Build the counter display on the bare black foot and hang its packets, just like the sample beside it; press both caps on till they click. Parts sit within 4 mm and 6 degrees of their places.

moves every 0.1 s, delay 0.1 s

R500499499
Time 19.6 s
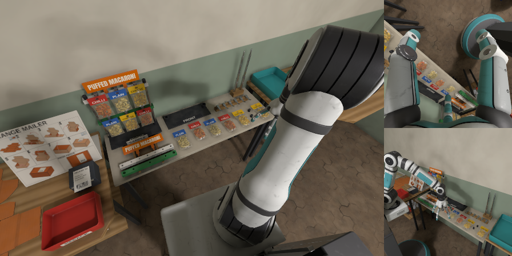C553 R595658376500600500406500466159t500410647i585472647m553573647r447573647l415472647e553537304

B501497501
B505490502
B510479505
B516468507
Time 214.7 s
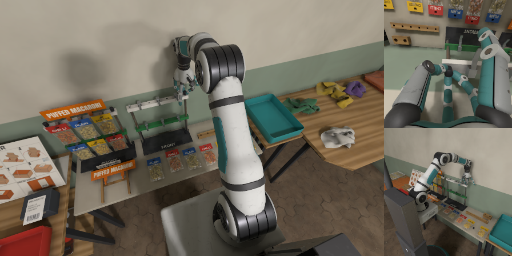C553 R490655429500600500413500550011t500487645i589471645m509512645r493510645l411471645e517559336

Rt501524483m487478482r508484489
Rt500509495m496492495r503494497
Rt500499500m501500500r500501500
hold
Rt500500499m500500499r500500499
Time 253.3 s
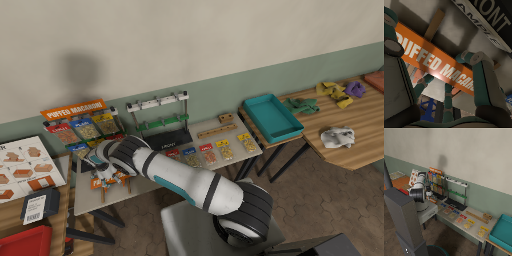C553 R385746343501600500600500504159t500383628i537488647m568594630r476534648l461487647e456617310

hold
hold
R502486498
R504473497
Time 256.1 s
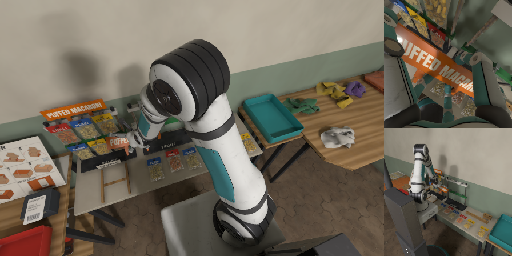C553 R432674367453574548588543519159t500383628i534489646m568594630r474535648l459487648e503541302

R529465516517504505500
R526466517518504504500
R525467520518504504500
R523469522518505503500
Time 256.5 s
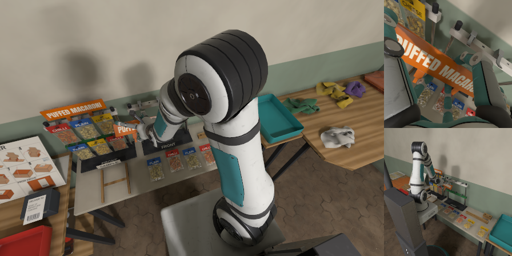C553 R444658376451555567586544526159t500383628i534489646m568594630r474535648l459487648e512536297

R521471524518505502500
R518472526517506502500
R516473528517506501500
R514474529518506501500
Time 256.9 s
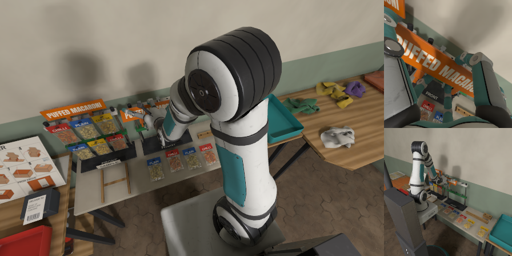C553 R452645387454534582586540531159t500383628i534489646m568594630r474535648l459487648e515535297

R513477531517507500500
R510481535516507500500
R506489536513506500500
R499501533508504500500
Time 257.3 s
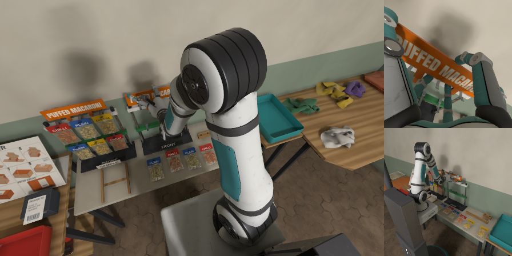C553 R457634401462512592589532532159t500383628i534489646m568594630r474535648l459487648e512539304

R495508527
R495509519
R497506512
hold
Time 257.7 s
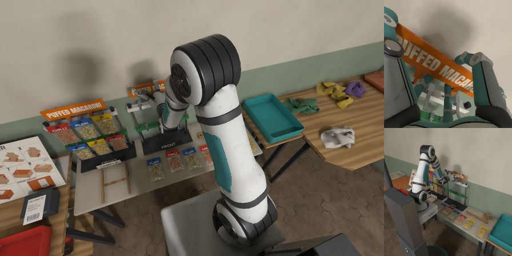C553 R456637414466505594590530531159t500383628i534489646m568594630r474535648l459487648e507545313

R501499501
R502499499
hold
hold
hold
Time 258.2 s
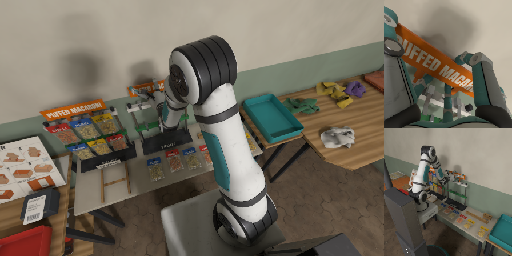C553 R455638415466505594590530531159t500383628i534489646m568594630r474535648l459487648e506546315

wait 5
R501504499
R501508498
R501509498
R501506499501500501500
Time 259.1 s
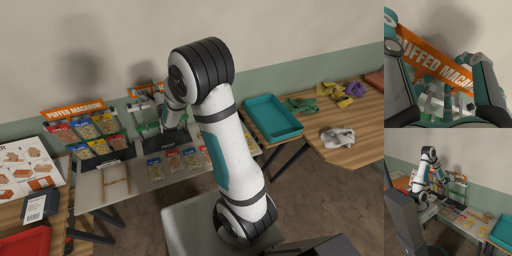C553 R455640415466505594590530531159t500383628i534489646m568594630r474535648l459487648e505548317

R501505499
R501505499
hold
R502500500
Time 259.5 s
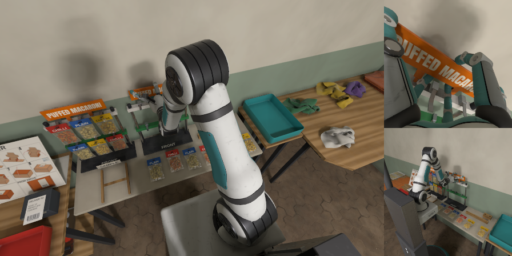C553 R455643415466504594590531532159t500383628i534489646m568594630r474535648l459487648e504549318

hold
hold
hold
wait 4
R501503499
